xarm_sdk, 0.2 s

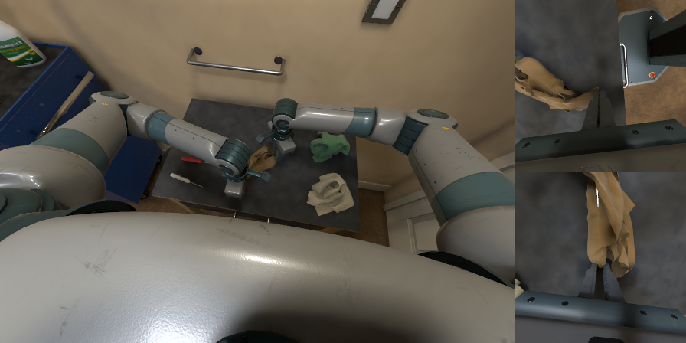R 504 -12 775, 0 0 -100, 85 53 0, 15. L 326 102 806, 0 0 -100, -100 2 0, 2. Base. Camera 115 10 1471, 41 6 -91, 15 -99 0
right.set_servo_cartesian([504.3, -12.2, 775.3, -180.0, -0.3, 122.0])
right.set_gripper_position(102)
left.set_servo_cartesian([326.3, 101.5, 806.4, 180.0, 0.2, -91.2])
left.set_gripper_position(13)
base.move(0.0, 0.0, 0.0)

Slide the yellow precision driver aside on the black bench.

right.set_servo_cartesian([505.3, -12.8, 775.4, -180.1, -0.3, 122.0])
right.set_gripper_position(63)
left.set_servo_cartesian([326.3, 101.5, 806.4, 180.0, 0.3, -91.2])
left.set_gripper_position(23)
base.move(0.1, 0.0, 0.0)
